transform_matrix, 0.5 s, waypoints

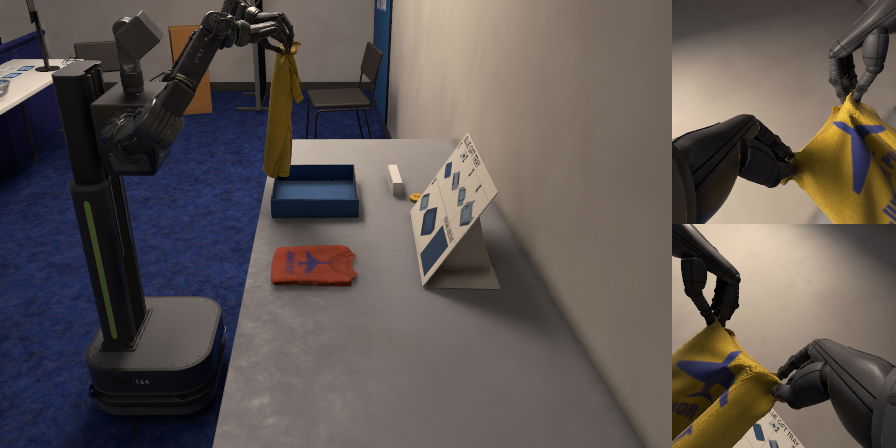R 520 -148 497, 61 27 -74, 67 32 67, 1, tips 13 34 104, 18 49 107, 0 46 106, -11 38 102, -23 41 92. L 521 -6 497, 61 -29 -74, -67 31 -67, 0, tips 12 -31 104, 19 -43 106, 4 -43 107, -11 -38 102, -23 -40 92. Base. Camera 634 -1758 808, 2 89 -46, 100 -2 1
right matrix: -0.417 0.674 0.610 0.520 0.909 0.318 0.270 -0.148 -0.012 0.667 -0.745 0.497; gripper: 0.001; thumb: 0.013 0.034 0.104; index: 0.018 0.049 0.107; middle: 0.000 0.046 0.106; ring: -0.011 0.038 0.102; little: -0.023 0.041 0.092
left matrix: -0.425 -0.671 0.607 0.521 -0.905 0.313 -0.287 -0.006 0.003 -0.672 -0.741 0.497; gripper: 0.000; thumb: 0.012 -0.031 0.104; index: 0.019 -0.043 0.106; middle: 0.004 -0.043 0.107; ring: -0.011 -0.038 0.102; little: -0.023 -0.040 0.092
base: 0.000 0.000 0.000

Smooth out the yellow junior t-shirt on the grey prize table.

right matrix: -0.426 0.682 0.595 0.560 0.905 0.325 0.276 -0.128 -0.005 0.655 -0.755 0.492; gripper: 0.000; thumb: 0.018 0.070 0.082; index: 0.016 0.024 0.094; middle: 0.004 0.034 0.099; ring: -0.011 0.039 0.102
left matrix: -0.421 -0.685 0.595 0.560 -0.907 0.314 -0.280 0.015 0.005 -0.657 -0.754 0.492; thumb: 0.018 -0.068 0.082; index: 0.014 -0.018 0.092; middle: 0.004 -0.029 0.099
